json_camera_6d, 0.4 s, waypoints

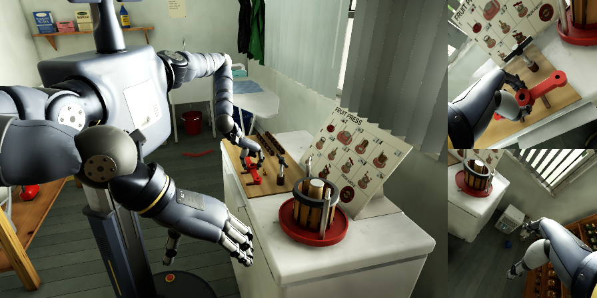R -28 163 426, 4 89 46, 99 -11 12, 96, tips 15 -12 123, 21 106 124, 4 106 125, -13 107 122, -28 104 102. L 115 72 1119, 4 89 46, -98 11 -13, 33, tips 15 -22 124, 24 -69 125, 6 -70 126, -10 -40 59, -21 -40 53. Base. Camera 667, -5 -89 -46
{"right": {"position": [-0.028, 0.163, 0.426], "rotation": [-0.156, -0.451, 0.879, 0.987, -0.109, 0.119], "gripper": 0.096, "thumb": [0.015, -0.012, 0.123], "index": [0.021, 0.106, 0.124], "middle": [0.004, 0.106, 0.125], "ring": [-0.013, 0.107, 0.122], "little": [-0.028, 0.104, 0.102]}, "left": {"position": [0.115, 0.072, 1.119], "rotation": [0.170, 0.445, -0.879, -0.985, 0.114, -0.132], "gripper": 0.033, "thumb": [0.015, -0.022, 0.124], "index": [0.024, -0.069, 0.125], "middle": [0.006, -0.070, 0.126], "ring": [-0.010, -0.040, 0.059], "little": [-0.021, -0.040, 0.053]}, "base": [0.000, 0.000, 0.000]}

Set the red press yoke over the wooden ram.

{"right": {"position": [-0.028, 0.164, 0.426], "rotation": [-0.156, -0.452, 0.878, 0.987, -0.109, 0.119], "gripper": 0.096, "thumb": [0.015, -0.012, 0.123], "index": [0.021, 0.106, 0.124], "middle": [0.004, 0.106, 0.125], "ring": [-0.013, 0.107, 0.122], "little": [-0.028, 0.104, 0.102]}, "left": {"position": [0.152, 0.039, 1.025], "rotation": [0.115, 0.456, -0.883, -0.992, 0.090, -0.083], "gripper": 0.018, "thumb": [0.018, -0.052, 0.114], "index": [0.022, -0.054, 0.121], "middle": [0.006, -0.054, 0.120], "ring": [-0.010, -0.041, 0.057], "little": [-0.021, -0.042, 0.050]}, "base": [0.000, 0.000, 0.000]}
